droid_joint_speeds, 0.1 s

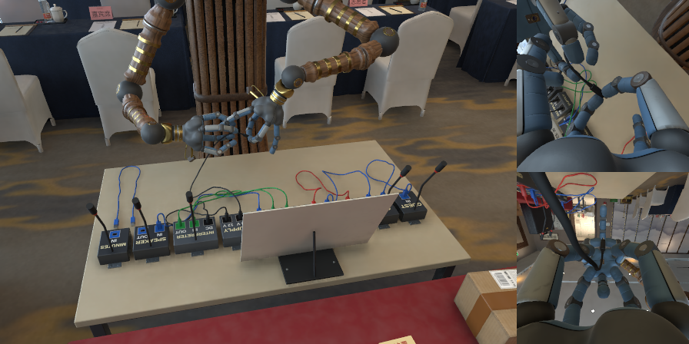R joints 90 31 -102 106 111 -74 -127, 519 -77 209, -1 99 -12, -73 7 68, 48, tips 0 -34 179, 34 0 179, 0 34 179, -33 0 179. L joints 50 73 -108 123 75 -51 73, 518 -14 179, 0 -57 -82, -100 0 0, 4, tips 0 11 161, 116 0 177, 0 -13 161, -116 0 176. Torso joints 385. Base. Camera 1768 -221 965, -79 15 -60, 19 98 0

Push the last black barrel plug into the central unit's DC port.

[-0.10, -0.04, -0.07, 0.03, -0.08, 0.17, 0.04, 0.75, 0.000, 0.000, 0.000, 0.000, 0.000, 0.000, 0.000, 0.000, 0.000, 0.000, 0.000, 0.000, 0.00, 0.00, 0.00, 0.00, 0.00, 0.00, 0.00, 1.00, 0.000, 0.000, 0.000, 0.000, 0.000, 0.000, 0.000, 0.000, 0.000, 0.000, 0.000, 0.000, -0.002, 0.000, 0.000, 0.00]
